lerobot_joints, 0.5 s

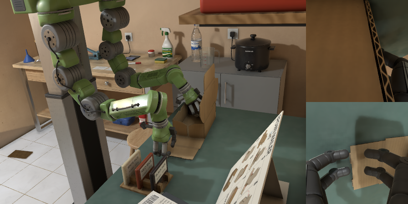R joints 7 -2 36 75 139 144 31, 492 -182 23, -1 26 -97, -2 97 26, 24, tips 18 -20 131, 18 20 130, -18 21 130, -18 -21 130. L joints -6 -20 33 93 147 85 74, 543 183 17, 57 8 -82, -6 100 6, 5, tips 19 11 129, 18 -10 129, -18 -10 130, -18 11 130. Torso joints 723. Base. Camera 911 -1050 672, -43 81 -41, 90 43 -9
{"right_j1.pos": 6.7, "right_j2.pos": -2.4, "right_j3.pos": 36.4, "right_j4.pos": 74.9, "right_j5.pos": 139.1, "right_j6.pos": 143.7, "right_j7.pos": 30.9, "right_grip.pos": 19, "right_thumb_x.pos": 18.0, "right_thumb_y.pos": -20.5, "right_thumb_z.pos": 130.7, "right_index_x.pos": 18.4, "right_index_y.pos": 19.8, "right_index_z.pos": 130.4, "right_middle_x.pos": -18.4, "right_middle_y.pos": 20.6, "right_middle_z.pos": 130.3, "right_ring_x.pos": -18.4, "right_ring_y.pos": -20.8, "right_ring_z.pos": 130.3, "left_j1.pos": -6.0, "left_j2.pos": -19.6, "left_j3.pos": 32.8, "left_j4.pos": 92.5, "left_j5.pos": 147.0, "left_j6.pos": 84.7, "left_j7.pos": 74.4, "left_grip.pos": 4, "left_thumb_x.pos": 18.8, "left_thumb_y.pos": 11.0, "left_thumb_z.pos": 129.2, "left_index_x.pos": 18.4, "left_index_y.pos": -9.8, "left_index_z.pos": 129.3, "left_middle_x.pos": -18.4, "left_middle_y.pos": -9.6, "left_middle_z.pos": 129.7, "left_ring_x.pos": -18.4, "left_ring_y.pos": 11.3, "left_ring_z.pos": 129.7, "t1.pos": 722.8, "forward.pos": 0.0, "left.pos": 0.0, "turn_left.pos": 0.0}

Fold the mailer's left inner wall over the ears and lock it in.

{"right_j1.pos": 6.1, "right_j2.pos": -2.1, "right_j3.pos": 35.9, "right_j4.pos": 75.0, "right_j5.pos": 139.4, "right_j6.pos": 143.0, "right_j7.pos": 31.9, "right_grip.pos": 20, "right_thumb_x.pos": 18.0, "right_thumb_y.pos": -20.4, "right_thumb_z.pos": 130.7, "right_index_x.pos": 18.4, "right_index_y.pos": 20.1, "right_index_z.pos": 130.5, "right_middle_x.pos": -18.4, "right_middle_y.pos": 20.7, "right_middle_z.pos": 130.2, "right_ring_x.pos": -18.4, "right_ring_y.pos": -21.2, "right_ring_z.pos": 130.2, "left_j1.pos": -5.6, "left_j2.pos": -19.9, "left_j3.pos": 31.8, "left_j4.pos": 92.5, "left_j5.pos": 148.2, "left_j6.pos": 82.1, "left_j7.pos": 75.0, "left_grip.pos": 0, "left_thumb_x.pos": 18.7, "left_thumb_y.pos": 4.2, "left_thumb_z.pos": 125.4, "left_index_x.pos": 18.4, "left_index_y.pos": 3.2, "left_index_z.pos": 120.6, "left_middle_x.pos": -18.4, "left_middle_y.pos": 3.5, "left_middle_z.pos": 120.9, "left_ring_x.pos": -18.4, "left_ring_y.pos": -1.6, "left_ring_z.pos": 123.5, "t1.pos": 722.2, "forward.pos": 0.2, "left.pos": 0.0, "turn_left.pos": 0.0}
